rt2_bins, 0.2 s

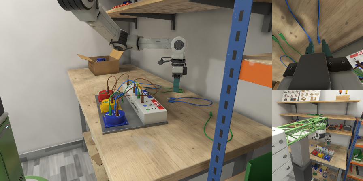R 781 37 79, -1 0 -100, -46 -89 1, 30. Base. Camera 337 -771 387, 26 91 -33, 96 -27 -1

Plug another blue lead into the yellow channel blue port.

0 127 128 114 128 128 128 175 128 128 128
